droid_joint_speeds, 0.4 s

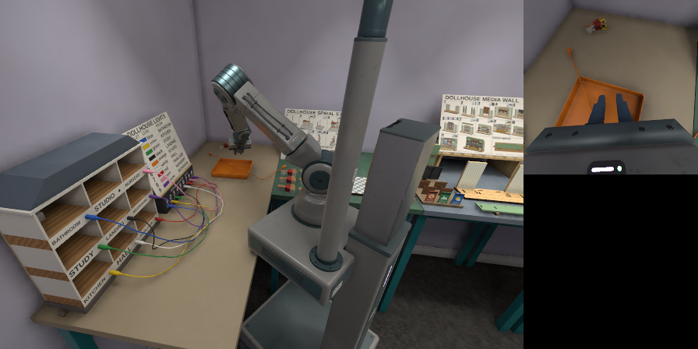R joints -30 48 -51 114 -66 -16 104, 640 -143 900, 55 -33 -77, -52 -86 0, 19. Torso joints 515. Base. Camera -278 612 1426, 61 -62 -49, -71 -71 2

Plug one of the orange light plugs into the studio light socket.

[0.38, 0.23, 0.27, -0.74, -0.56, -0.12, 0.28, 0.82, 0.001, 0.000, 0.000, 0.000]
